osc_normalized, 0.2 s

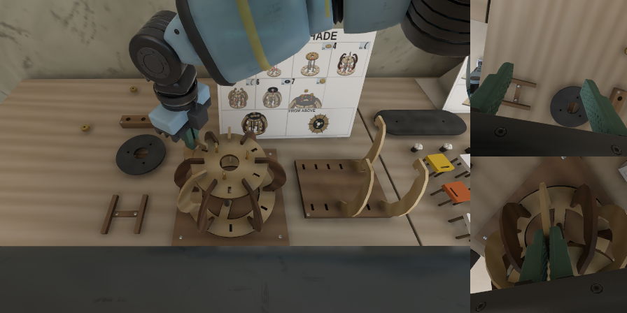R 453 94 169, 0 0 -100, 87 -50 0, 5. L 395 426 279, -2 21 -98, 100 5 -1, 76. Base. Head 0 57. Camera 178 0 532, 54 0 -84, 0 -100 0

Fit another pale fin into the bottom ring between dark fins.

[-0.002, 0.000, -0.020, 0.000, 0.000, 0.000, 1.00, 0.000, 0.000, 0.000, 0.000, 0.000, 0.000, -0.38, 0.000, 0.000, 0.000, 0.000, 0.000]
